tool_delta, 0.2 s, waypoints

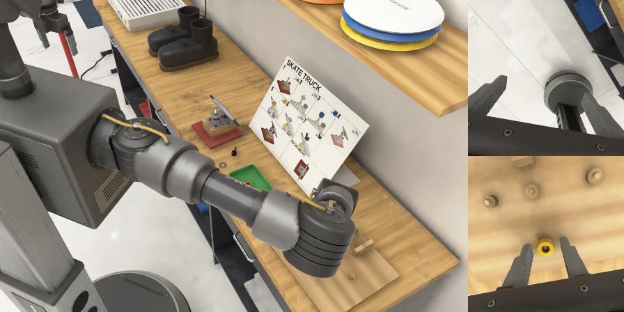R 206 989 563, 0 100 0, 51 0 -86, 40. L -598 719 1232, 0 100 0, 92 0 -40, 110. Base. Camera 1024, -1 71 70, 100 1 0

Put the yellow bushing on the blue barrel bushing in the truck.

R500500500500500500475 L500500500 B500500500
